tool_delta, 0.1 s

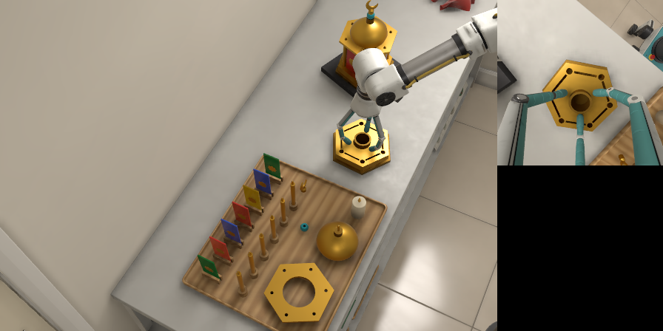R 209 1382 990, 0 100 0, -41 0 -91, 60, tips 0 -36 199, 31 18 199, -31 18 200. Base. Camera 2274, -7 83 55, 100 8 0

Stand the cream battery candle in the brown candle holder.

R500500498500500500502t500499501i501500500m499501500 B500500500
